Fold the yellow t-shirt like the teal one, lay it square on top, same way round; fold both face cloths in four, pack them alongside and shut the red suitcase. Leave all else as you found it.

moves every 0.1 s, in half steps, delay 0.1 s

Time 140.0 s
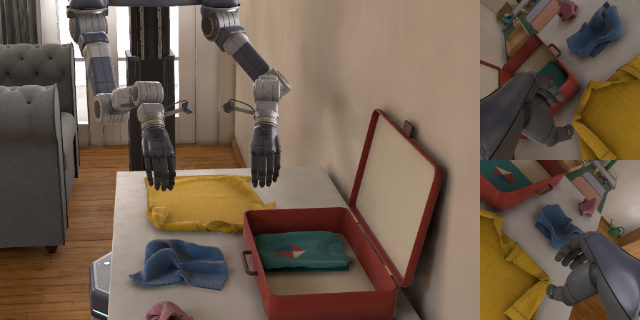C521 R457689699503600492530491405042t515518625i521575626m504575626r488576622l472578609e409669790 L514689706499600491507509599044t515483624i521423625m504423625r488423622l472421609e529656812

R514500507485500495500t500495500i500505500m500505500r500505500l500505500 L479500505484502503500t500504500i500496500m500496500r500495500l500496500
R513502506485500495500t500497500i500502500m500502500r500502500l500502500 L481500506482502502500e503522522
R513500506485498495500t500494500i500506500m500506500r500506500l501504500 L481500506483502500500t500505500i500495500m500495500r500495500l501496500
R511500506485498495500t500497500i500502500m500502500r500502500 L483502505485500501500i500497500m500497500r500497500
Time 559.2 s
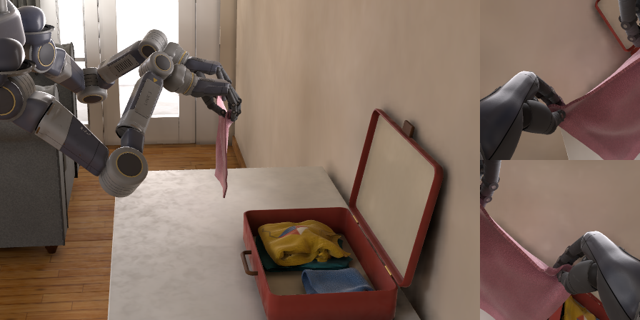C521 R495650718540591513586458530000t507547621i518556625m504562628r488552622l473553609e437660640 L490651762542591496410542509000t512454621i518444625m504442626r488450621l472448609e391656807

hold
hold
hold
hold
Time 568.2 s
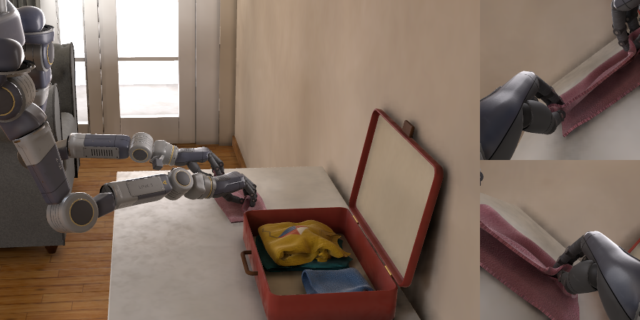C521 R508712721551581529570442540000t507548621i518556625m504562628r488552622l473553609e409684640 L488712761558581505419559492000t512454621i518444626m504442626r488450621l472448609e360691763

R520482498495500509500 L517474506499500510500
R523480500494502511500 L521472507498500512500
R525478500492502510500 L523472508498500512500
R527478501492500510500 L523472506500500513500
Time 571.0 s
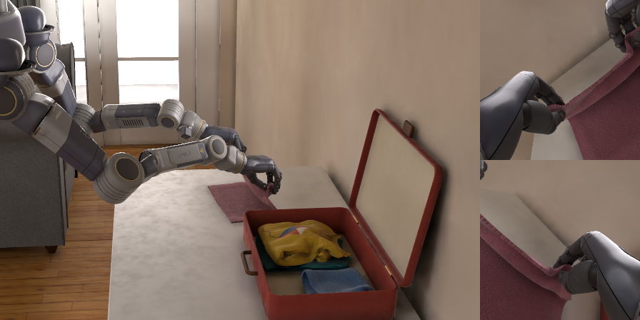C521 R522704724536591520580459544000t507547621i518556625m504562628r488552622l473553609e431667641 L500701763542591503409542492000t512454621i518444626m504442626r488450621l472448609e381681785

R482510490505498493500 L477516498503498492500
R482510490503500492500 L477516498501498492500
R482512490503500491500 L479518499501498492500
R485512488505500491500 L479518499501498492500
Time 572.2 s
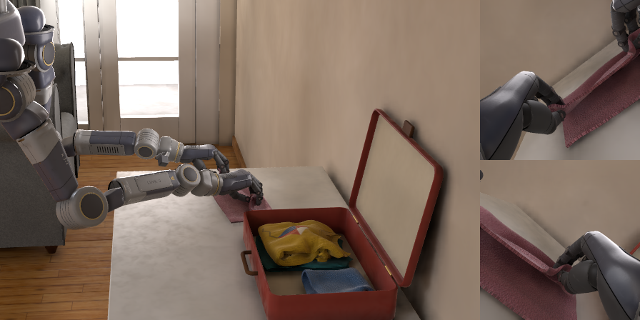C521 R511712721551581529570441541000t507548621i518556625m504562628r488552622l473553609e411683640 L491712761559581505420559493000t512454621i518444626m504442626r488450621l472448609e361691763

R498502493 L495504502501498498500
hold
hold
hold
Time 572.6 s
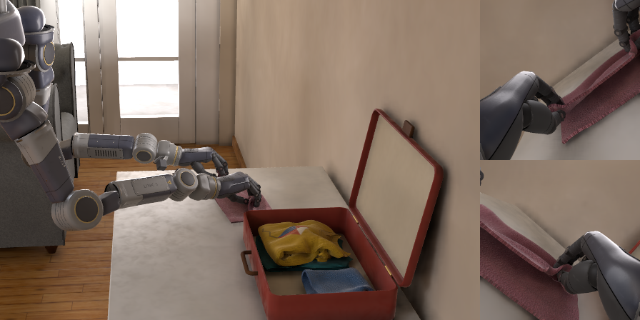C521 R511713721551580530569440541000t507548621i518556625m504562628r488552622l473553609e410684640 L490713761560580506421560492000t512454621i518444626m504442626r488450621l472448609e361692761

R503498497
R505496498 L499498502
R507494498501502498500t510519491i502484494m501487494r500500499l500501500 L503494503t506480490i502517493m501509496r500498500l500498500
R507492498t508501500i502495498m500493496r500505500l500506500 L505494504t504498499i502506497m501503498r499494500l500494500
R506494500t507488504i502503500m500498498r500508500l500505500 L505494504t503511502i502497499m500498499r500492500l500491500
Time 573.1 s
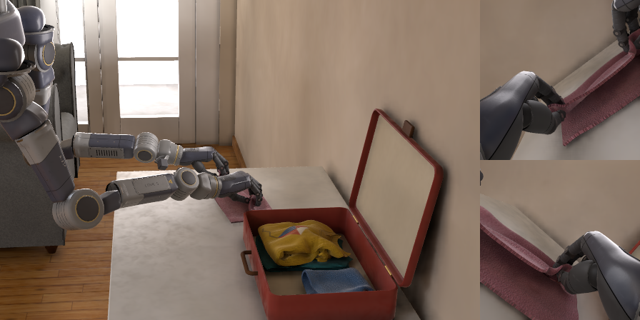C521 R512712722552580530569440540000t508547621i520556625m504562628r488552622l473553609e410684641 L491712761560580506421560493000t513454622i520444626m504442626r488449621l472447609e362691762

R506492502t507486504m500497498r500508500l499507500 L504494499t502512503i500497500m500499499r500493500l501493500
R504492501t508483503i500508500m500502498r500509500l500507500e514490496 L503494499t502517503i500493500m500495499r500492500l500493500
R501494503t505490501i500505500m500501499r500503500l500505500e514492496 L503494499t501510501i500495500m500496500l500495500
R502496501t501493500i500506500m500506500r500505500l500507500e509496499 L502494501t500507500i500494500m500494500r500493500l500493500
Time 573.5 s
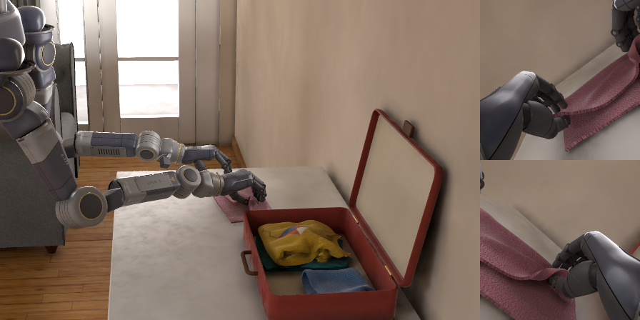C521 R513711722552580530569440540017t517530625i521563625m504561625r488563622l472563609e413682641 L493711762560580506421560492017t515470625i521438625m504438625r487438621l472437609e363691764

R500496500t499499499i500502500m500504500e506498502 Lt500502500i500497500r500496500
R500494500t498497499i500505500m500506500r500506500l500507500e504498501 L499496497t500504500i500495500m500495500r500495500l500494500
R500494500500500500500m500504500e504498501 L499496497
Ri500503500
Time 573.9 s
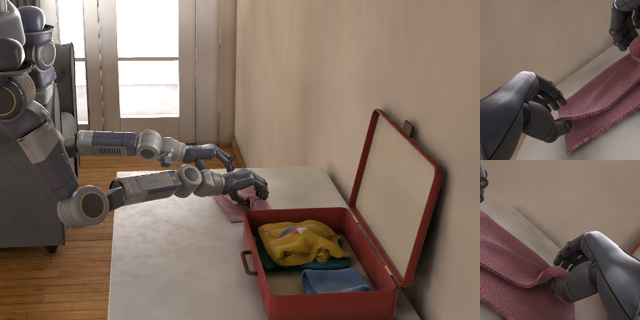C521 R514710722552580530569440540026t515526624i521567625m504567625r488568622l472570609e413682641 L493710762560580506421560492026t515474624i521433625m504433625r487432621l472430609e364691765

R498498499t500496500i500504500m500504500r500504500l500503500 Lt500503500i500497500m500497500r500496500l500497500
Ri500503500r500503500l500503500 Lt500503500i500497500m500497500l500497500
hold
hold
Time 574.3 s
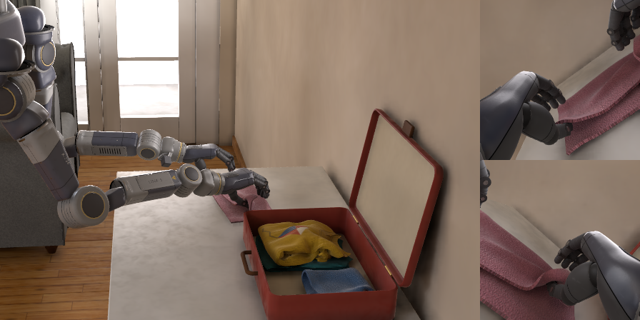C521 R514710722552580530569440540033t515523624i521571625m504571625r488571622l472573609e413682641 L493710762560580506421560492032t515477624i521429625m504429625r487429621l472427609e364691765

Rm500501500r500501500 Lt500501500i500499500m500499500r500499500l500499500
R492496497496500505500 L492498499498500506500
R481498493494500511500t500499500i500501500l500501500 L484498499498500512500t500501500m500499500l500499500
R468502489493500514500 L473500497499500516500e495494521
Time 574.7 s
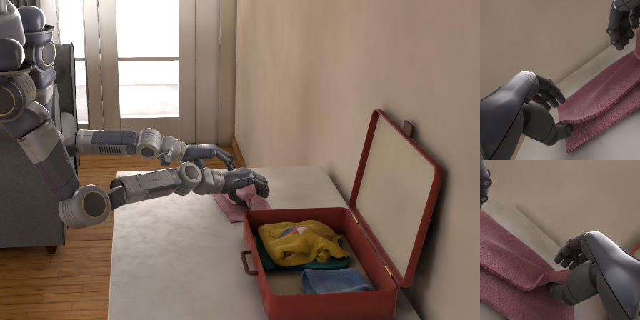C521 R512710722549583528572444541034t515522624i521571625m504572625r488572622l472574609e415681638 L492710762556582505418557491034t515478624i521428625m504428625r487428621l472426609e364691766

R457504489491500514500t500499500i500501500m500501500r500501500l500501500 L468502495499500516500t500501500i500499500m500499500r500499500l500499500e490496516
R453500488491500514500 L466500494498500518500t500501500
R455498489490500516500t500498500i500501500m500502500r500501500l500502500 L468498495497502520500t500502500i500498500m500498500r500498500l500498500
R457498489490500516500m500501500r500501500 L473496497498504523500m500499500
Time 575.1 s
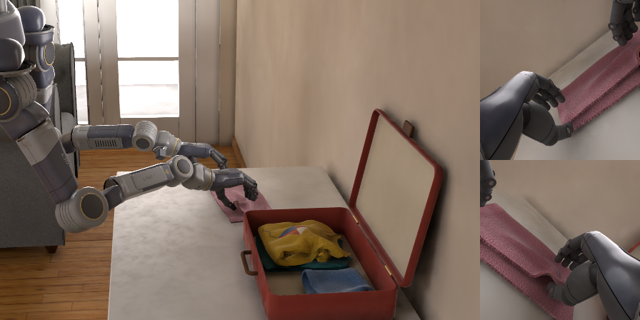C521 R502711719539589522577455544036t515521624i521572625m504573625r487573622l472575609e414681633 L484711761544590504411545491036t515479624i521427625m504427625r487427621l472425609e362690769

R459496490492502516500t500498500i500502500m500502500r500502500 L478496497500504523500t500502500m500498500
R463496489492502518500m500501500e510492489 L479494495498504525500i500499500r500499500
R467494491490500518500t500498500i500502500m500502500r500502500l500502500 L478492497498504525500t500502500i500498500m500498500r500498500l500498500
R475490491490500518500 L479488499499504521500
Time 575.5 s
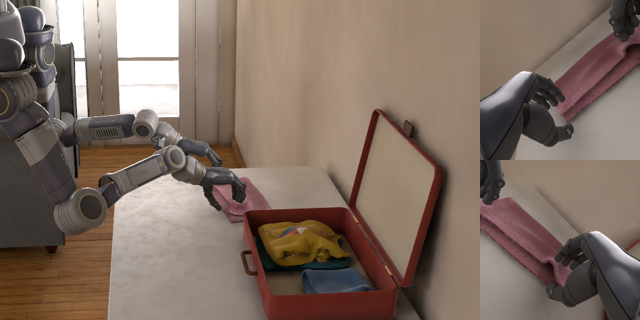C521 R494710717528595515583468546040t515520624i521574625m504575625r487575622l472577609e415680631 L479710760527596502404527493040t515481624i521426625m504425625r487425621l472423609e366687778

R481484493490500518500t500497500i500502500m500502500r500502500l500503500 L478484501500506517500t500503500i500498500m500498500r500498500l500497500
R485478495490500518500i500502500 L477480505500508517500
R487472494490502516500t500497500i500503500m500502500r500502500l500502500 L477474507499508516500t500503500i500498500m500498500r500498500l501498500
R489468494490500516500i500502500r500502500 L477468511499508516500
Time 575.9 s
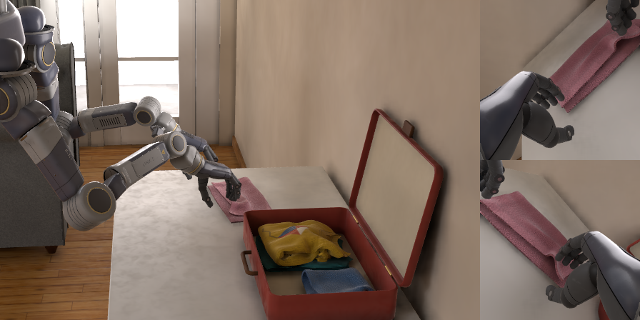C521 R490706715515599508586483548045t515517624i521577625m504577625r487577622l472580610e420676631 L474706761514599500401514499045t515483624i521424625m504423625r487423621l472421609e370683785

R491464497492500518500t500498500i500502500m500502500r500502500l500502500 L478464514500508517500i500498500m500498500r500498500l500498500e525468545
R493464495492500516500 L480464514501508515500r500498500e523468542
R495466496493500514500m500502500r500502500 L481468512500506513500t500501500i500498500m500498500e519474532
R499472497494500511500i500501500m500501500r500501500 L484474509499504510500l500499500
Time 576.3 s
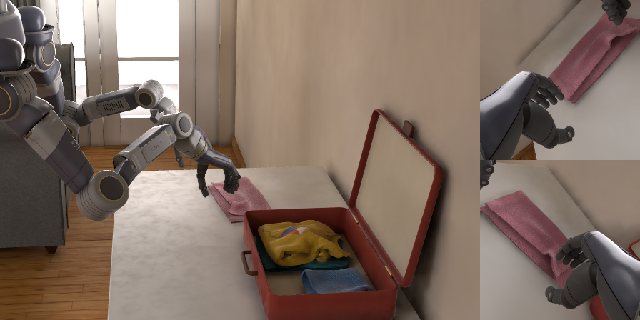C521 R488699714503600502588497548049t515515624i521579625m504579625r487579622l472581610e428670633 L469699764503600500400503504048t515485624i521422625m504421625r487421621l472419609e374677793

R498480499495500507500 L490480505500504506500
R499490497 L495488502
L497496501
hold
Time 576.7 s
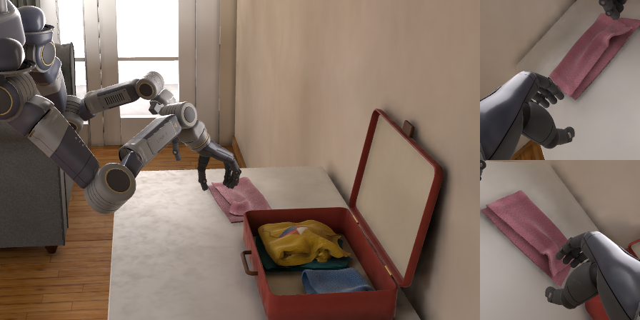C521 R488696714500600500588500548049t515515624i521579625m504579625r487580622l472581610e430667634 L468697765500600500400500506049t514485624i521421625m504420625r487421621l472418609e375675795

hold
R501502503499502502500 L496498501
R504506508501504503500 L491496501500502500500
R505510515501506504500 L486494504500504500500
R507514517500508506500 L482492504500506500500
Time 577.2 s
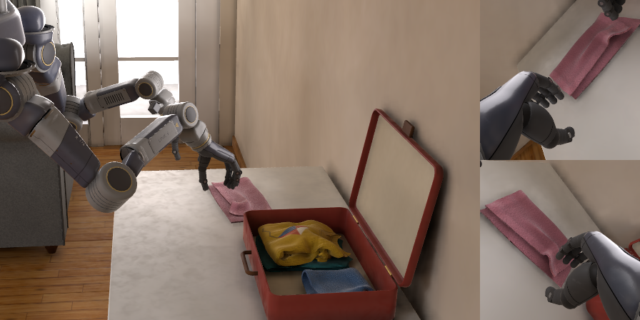C521 R489697715499600500588501547049t515515624i521579625m504579625r487580622l472581610e430667635 L467696765500600500400500506049t514485624i521421625m504420625r487421621l472418609e374675795

R509518518501512509500 L477490505500506500500
R509520518500514511500 L475490506500508500500
R508518513501512509500 L474490508500508500500
R506518508500510506500 L471490509500508500500
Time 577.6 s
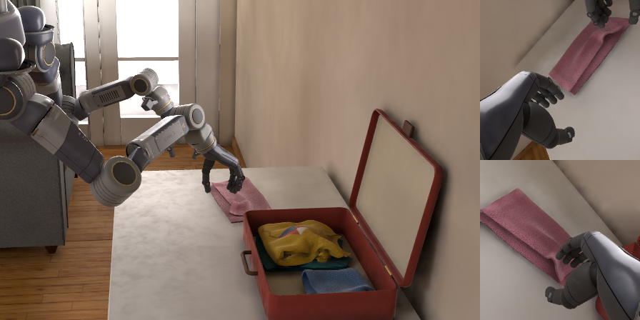C521 R491702720491600500592509539049t515515624i521579625m504579625r487580622l472581610e433665642 L462694767500600500401500512050t514485624i521421625m504420625r487421621l472418609e369676796

R503518503501510504500 L470490508500508500500
R504518501502508501500 L470490507500508500500
R502520501500506500500 L472490507500510500500
R500520500500506500500 L471490509500510500500
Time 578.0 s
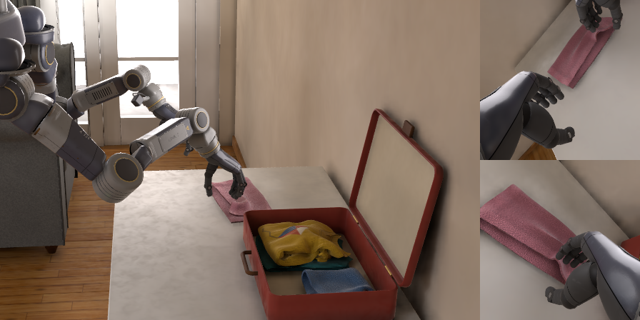C521 R492706721488599502594511532049t515515624i521579625m504579625r487580622l472581610e433665645 L456692769501600500402501518050t514485624i521421625m504420625r487421621l472418609e364676796

R501520498500506500500 L471490509501508503500e480492510
R499520497 L472490507501508503500e482492511
R499520496501502498500 L474488508500510500500e481496506
R501520492 L477490505500508500500e484498503
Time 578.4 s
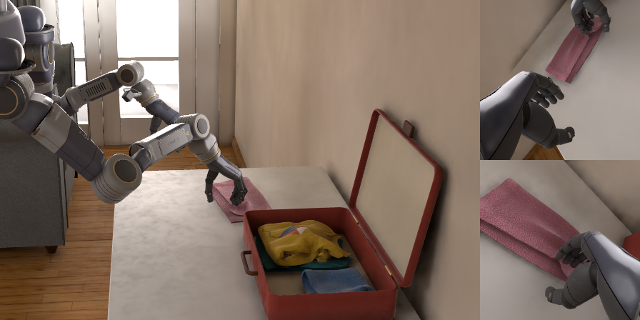C521 R492710721488599502595511529049t515515624i521579625m504579625r487580622l472581610e432666645 L451691771500600500403500524050t514485624i521421625m504420625r487421621l472418609e360675797

R500514494 L482492504500506500500
R499508496 L487494502500504500500
R499504496 L494496500500502500500
hold
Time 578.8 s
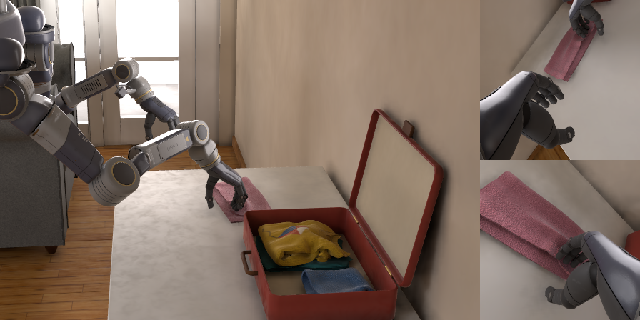C521 R492714720488599502595510529049t515515624i521579625m504579625r487580622l472581610e431668645 L447689773500600500404500529050t514485624i521421625m504420625r487421621l472418609e357675797

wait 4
L499500497
Rm500501501
hold
hold
R499492497500498500500 L499498497
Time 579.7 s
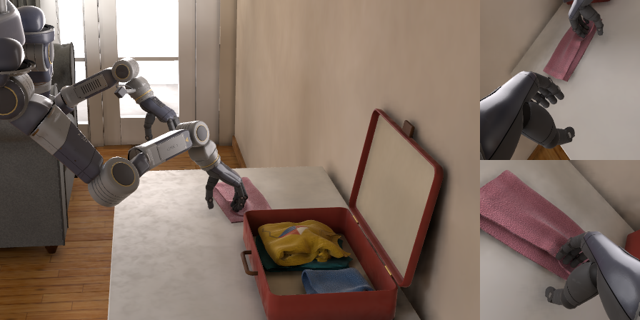C521 R493714720489599502595510529049t515515624i521579625m504579625r487580622l472581610e431668645 L447689773500600500404500529050t514485624i521421625m504420625r487421621l472418609e357675797

R498484495498496499500
R498476495498494499500e511488493
R499472496498490499500t500498500i500501500r500501500l500502500
R499470496499484496500m500501499
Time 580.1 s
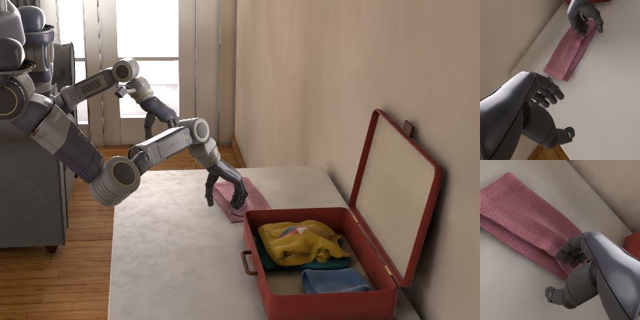C521 R493710719489599500594510532050t515515624i521579625m504580626r487580622l472581610e432666643 L447689773500600500404500529050t514485624i521421625m504420625r487421621l472418609e357675797

R498470499500478494500t500498500i500502500m500502499r500502500
R500472500500476494500l501501500
R502472501502474494500t500498500i500502500m500502500r500502500l501502500
R503476499503474492500
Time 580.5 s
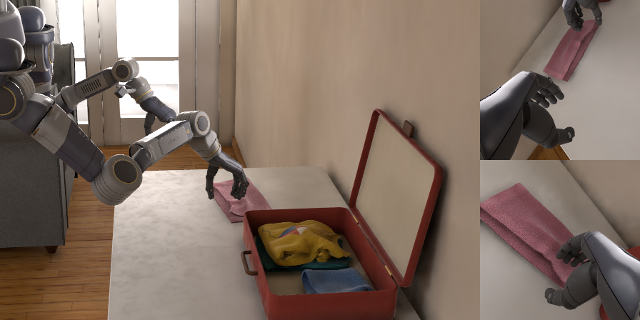C521 R493704719493600499588507547053t515513624i521581625m504582625r487582622l472584610e433665640 L447689773500600500404500529050t514485624i521421625m504420625r487421621l472418609e357675797

R504480499503476492500t500498500i500502500r500502500
R504486501502480494500i500501500m500501500
R504492499501482496500i500501500l500501500
R503496499501486496500
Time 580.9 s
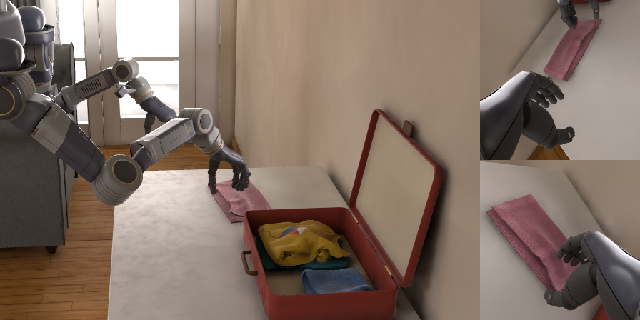C521 R494701720498600499578502562057t515511624i521583625m504583625r487583622l473585610e434664638 L447689773500600500404500529050t514485624i521421625m504420625r487421621l472418609e357675797

R501496498501490496500
hold
hold
R498500499
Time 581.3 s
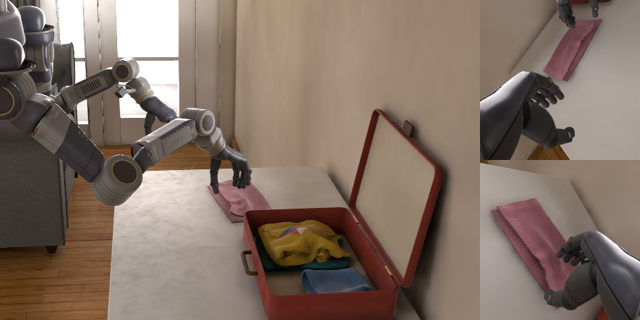C521 R495700720500600500574500567057t515511624i521583625m504583625r487584622l473586610e433664638 L447689773500600500404500529050t514485624i521421625m504420625r487421621l472418609e357675797

hold
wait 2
B501497503
B506487512
B512474524
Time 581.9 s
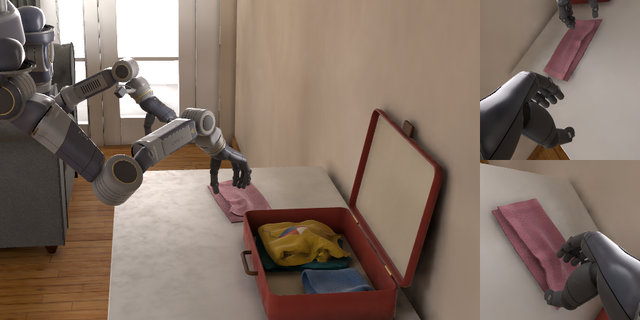C521 R495700721500600499573500568057t515511624i521583625m504583625r487584622l473586610e435664637 L447689773500600499404501528050t514485624i521421625m504420625r487421621l472418609e356675795

B518462535
B522453542
B525449547
B525449548
